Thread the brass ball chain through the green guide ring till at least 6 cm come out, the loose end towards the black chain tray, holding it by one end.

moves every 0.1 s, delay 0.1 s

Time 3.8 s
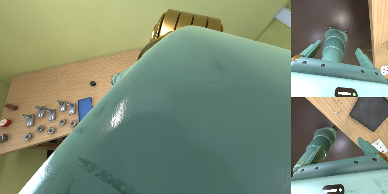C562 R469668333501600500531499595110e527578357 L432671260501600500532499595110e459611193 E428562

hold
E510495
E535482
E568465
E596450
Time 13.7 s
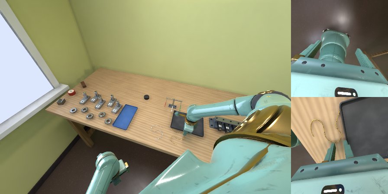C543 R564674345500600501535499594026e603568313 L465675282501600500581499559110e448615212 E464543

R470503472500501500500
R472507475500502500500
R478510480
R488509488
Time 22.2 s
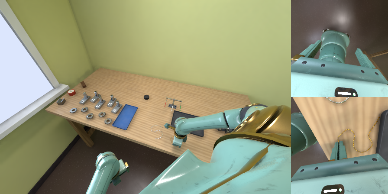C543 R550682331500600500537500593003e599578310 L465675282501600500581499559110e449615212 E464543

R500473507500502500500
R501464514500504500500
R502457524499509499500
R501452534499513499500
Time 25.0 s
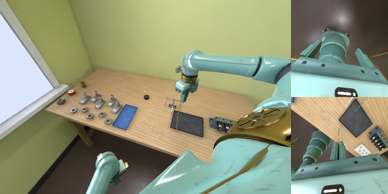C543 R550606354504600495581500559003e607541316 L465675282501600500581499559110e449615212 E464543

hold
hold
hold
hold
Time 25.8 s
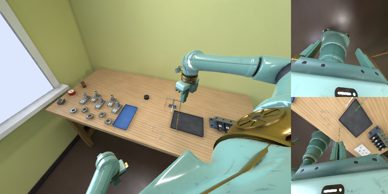C543 R550606354504600495581500559003e607541316 L465675282501600500581499559110e449615212 E464543

hold
hold
hold
hold
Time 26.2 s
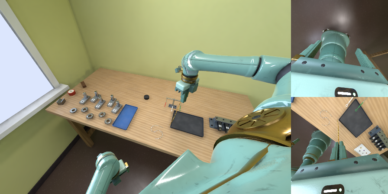C543 R550606354504600495581500559003e607541316 L465675282501600500581499559110e449615212 E464543

hold
hold
hold
hold
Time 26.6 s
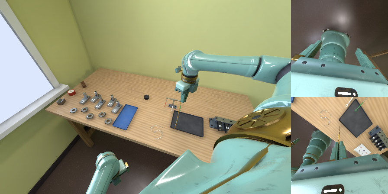C543 R550606354504600495581500559003e607541316 L465675282501600500581499559110e449615212 E464543

hold
hold
hold
hold
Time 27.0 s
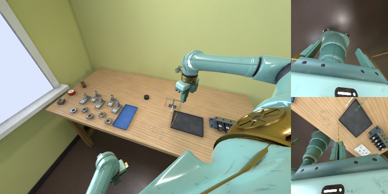C543 R550606354504600495581500559003e607541316 L465675282501600500581499559110e449615212 E464543

hold
hold
hold
hold
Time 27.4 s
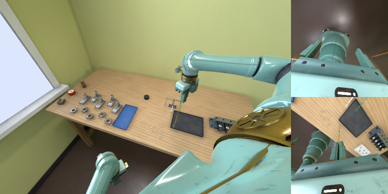C543 R550606354504600495581500559003e607541316 L465675282501600500581499559110e449615212 E464543

hold
hold
hold
hold
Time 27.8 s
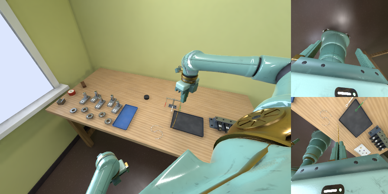C543 R550606354504600495581500559003e607541316 L465675282501600500581499559110e449615212 E464543

hold
hold
hold
hold
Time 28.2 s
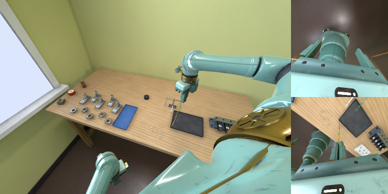C543 R550606354504600495581500559003e607541316 L465675282501600500581499559110e449615212 E464543

hold
hold
hold
hold
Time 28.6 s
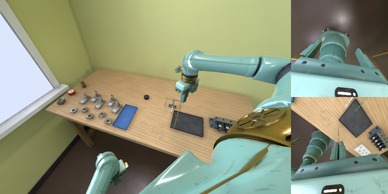C543 R550606354504600495581500559003e607541316 L465675282501600500581499559110e449615212 E464543

hold
hold
hold
hold
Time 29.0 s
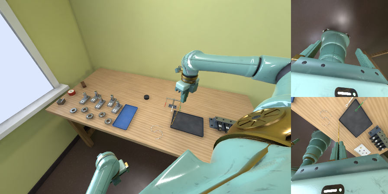C543 R550606354504600495581500559003e607541316 L465675282501600500581499559110e449615212 E464543

hold
hold
hold
R500496501
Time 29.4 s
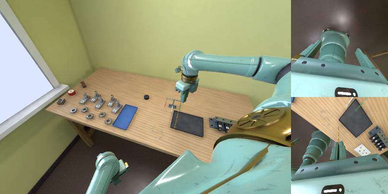C543 R550606354504600495581500559003e607541316 L465675282501600500581499559110e449615212 E464543

R500493502
R501487503
R503481505
R505478508
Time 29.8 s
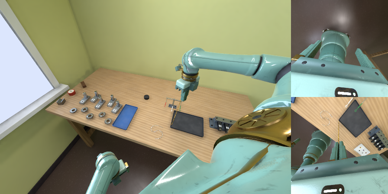C543 R551601356504600495581500559003e607540316 L465675282501600500581499559110e449615212 E464543

R507478510
R510479513
R511479517
R512482521
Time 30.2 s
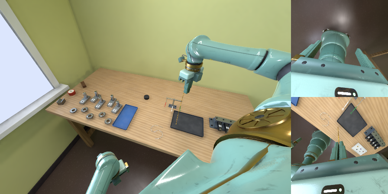C543 R555592361504600495581500559003e607540317 L465675282501600500581499559110e449615212 E464543

R513485525
R513488528
R514492529
R513496524
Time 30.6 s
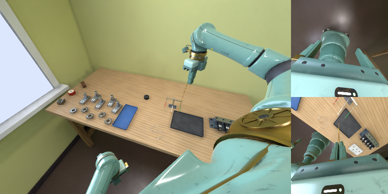C543 R560585373503600494581500559003e602546321 L465675282501600500581499559110e449615212 E464543

R512498519
R511500514
R509502511
R505503508
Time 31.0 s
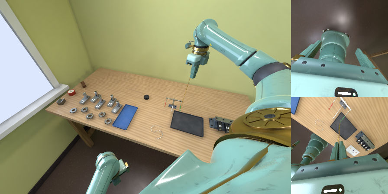C544 R567587381504600494582500558003e600551324 L465677284501600500582499557110e448618214 E464543

R503503506
R501503504
R500503502
hold
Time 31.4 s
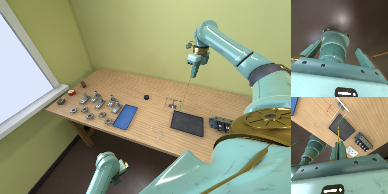C544 R568589384504600495582500558003e599552325 L465677284501600500582499557110e448618214 E464543

hold
R500499500
hold
hold
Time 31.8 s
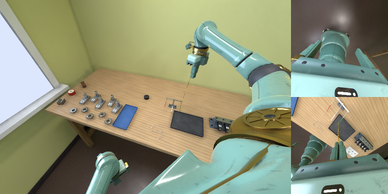C543 R567587383504600495581500559003e598550325 L465675282501600500581499559110e449615212 E464543

hold
hold
hold
hold
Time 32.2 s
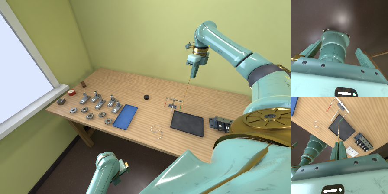C544 R568589384504600495582500558003e599552325 L465677284501600500582499557110e448618214 E464543

hold
hold
hold
hold
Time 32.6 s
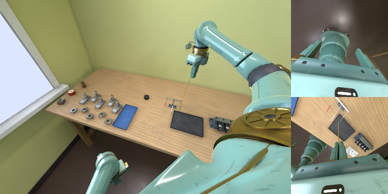C543 R567587383504600495581500559003e598550325 L465675282501600500581499559110e449615212 E464543

hold
hold
hold
hold
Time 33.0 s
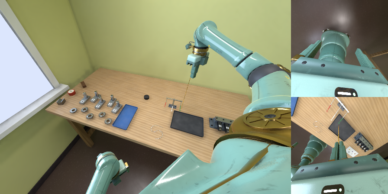C543 R567587383504600495581500559003e598550325 L465675282501600500581499559110e449615212 E464543

hold
hold
hold
hold
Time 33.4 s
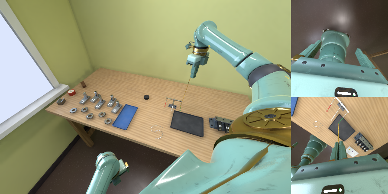C543 R567587383504600495581500559003e598550325 L465675282501600500581499559110e449615212 E464543

hold
hold
hold
hold
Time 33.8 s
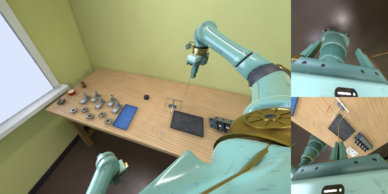C543 R567587383504600495581500559003e598550325 L465675282501600500581499559110e449615212 E464543

hold
hold
hold
hold
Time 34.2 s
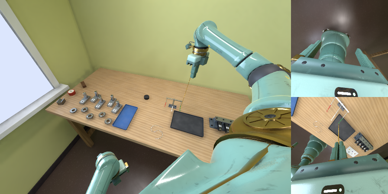C543 R567587383504600495581500559003e598550325 L465675282501600500581499559110e449615212 E464543

hold
hold
hold
hold
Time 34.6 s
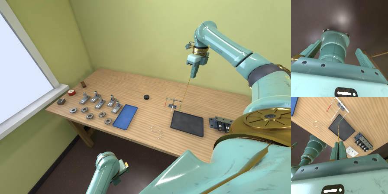C543 R567587383504600495581500559003e598550325 L465675282501600500581499559110e449615212 E464543

hold
hold
hold
hold
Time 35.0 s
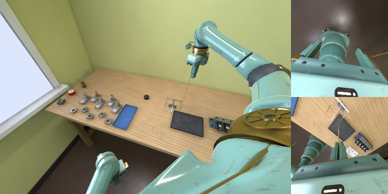C543 R567587383504600495581500559003e598550325 L465675282501600500581499559110e449615212 E464543

hold
hold
hold
hold
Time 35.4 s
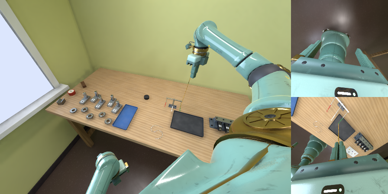C543 R567587383504600495581500559003e598550325 L465675282501600500581499559110e449615212 E464543

hold
hold
hold
R500501500
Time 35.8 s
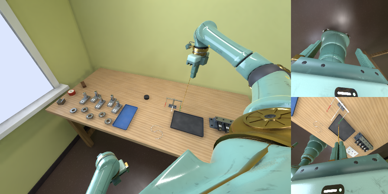C543 R567587383504600495581500559003e598550325 L465675282501600500581499559110e449615212 E464543

R500503500
R499503501
R499503501
R500503500
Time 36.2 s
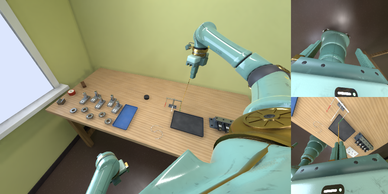C543 R566588384504600495581500559003e598550325 L465675282501600500581499559110e449615212 E464543

R501503499
R501503499
R501504498
R501504499
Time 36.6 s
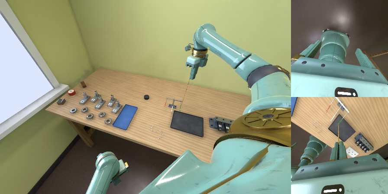C543 R567590384504600495581500559003e598551324 L465675282501600500581499559110e449615212 E464543

R500503500
hold
hold
hold
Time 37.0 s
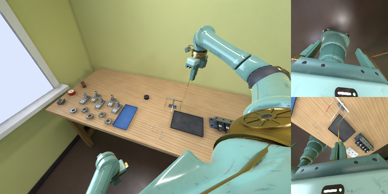C543 R567591384504600495581500559003e598551324 L465675282501600500581499559110e449615212 E464543

hold
hold
R500499499
hold
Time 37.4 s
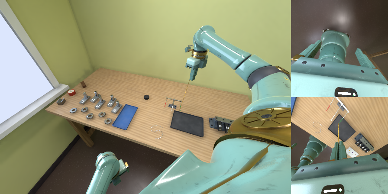C543 R567591384504600495581500559003e598551324 L465675282501600500581499559110e449615212 E464543

hold
hold
hold
hold
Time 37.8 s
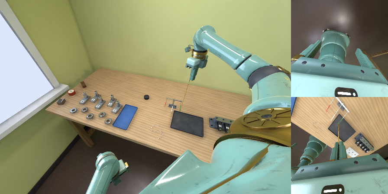C543 R567591384504600495581500559003e598551324 L465675282501600500581499559110e449615212 E464543

hold
hold
hold
hold
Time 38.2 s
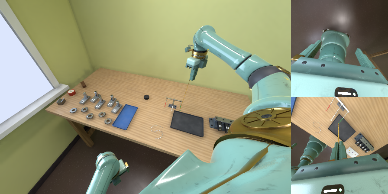C543 R567591384504600495581500559003e598551324 L465675282501600500581499559110e449615212 E464543

hold
hold
hold
hold
hold
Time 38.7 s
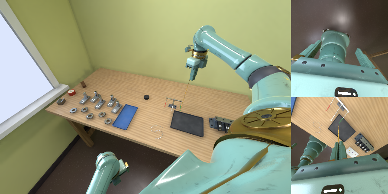C543 R567591384504600495581500559003e598551324 L465675282501600500581499559110e449615212 E464543

hold
hold
hold
hold
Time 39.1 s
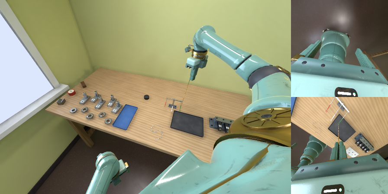C543 R567591384504600495581500559003e598551324 L465675282501600500581499559110e449615212 E464543

hold
hold
hold
hold
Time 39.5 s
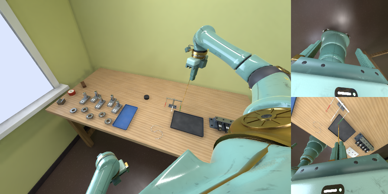C543 R567591384504600495581500559003e598551324 L465675282501600500581499559110e449615212 E464543

hold
hold
hold
hold
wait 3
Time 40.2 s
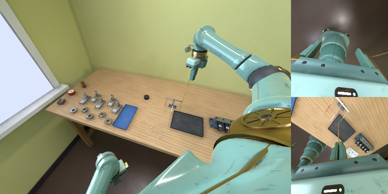C543 R567591384504600495581500559003e598551324 L465675282501600500581499559110e449615212 E464543

hold
hold
R500503499
R500506499
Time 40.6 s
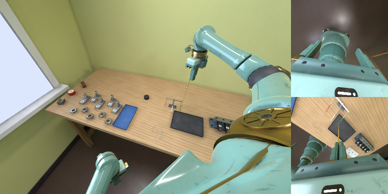C543 R567591383504600495581500559003e598551324 L465675282501600500581499559110e449615212 E464543

R500505500
R500504500
R500503500
R500503499
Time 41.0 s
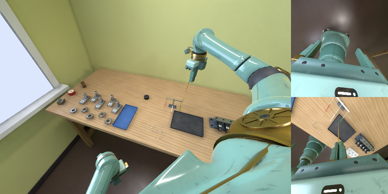C544 R569596384504600495582500558003e599554324 L465677284501600500582499557110e448618214 E464543

R500503499
R500503500
R500505500
R500506499
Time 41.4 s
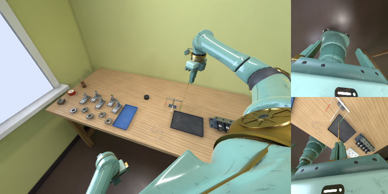C543 R567596384504600495581500559003e599552324 L465675282501600500581499559110e449615212 E464543

hold
R500500500
hold
hold
hold
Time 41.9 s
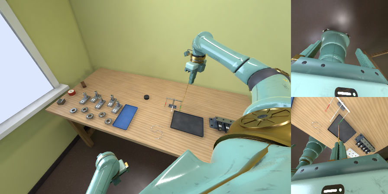C543 R567597384504600495581500559003e599552323 L465675282501600500581499559110e449615212 E464543

R500500499
hold
hold
hold
hold
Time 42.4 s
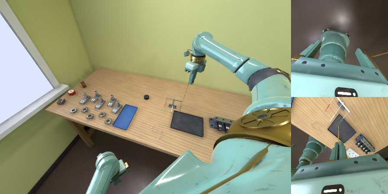C543 R567597383504600495581500559003e599552323 L465675282501600500581499559110e449615212 E464543

hold
hold
hold
hold
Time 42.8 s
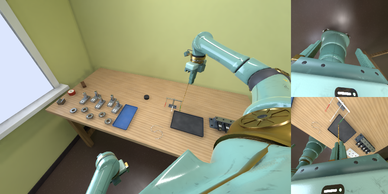C543 R567597383504600495581500559003e599552323 L465675282501600500581499559110e449615212 E464543

hold
R500502500501500500500
R500508500501500499500
R500518499502500498500
R499529499503500498500
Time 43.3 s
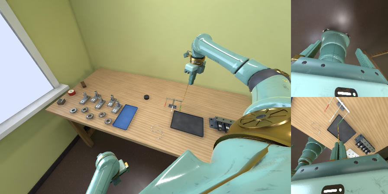C543 R567601383506600497581497559003e599553323 L465675282501600500581499559110e449615212 E464543

R499536499503500497500
R498539499504500497500e499517496
R492538497504500497500
R486535493504500497500
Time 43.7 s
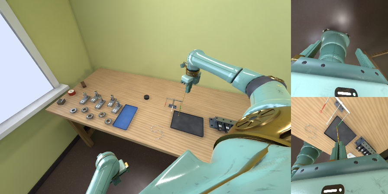C544 R567621383510599501581491557003e600563321 L465677284501600500582499557110e448618214 E464543

R478530490504500497500
R472526487503500497500
R469523486503500497500
R469523486504500497500
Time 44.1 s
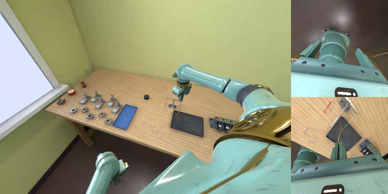C543 R554631377515599507580484558003e594569321 L465675282501600500581499559110e448615212 E464543

R471525487504500497500
R475528488503500497500
R477532489503500498500
R480535491504500498500
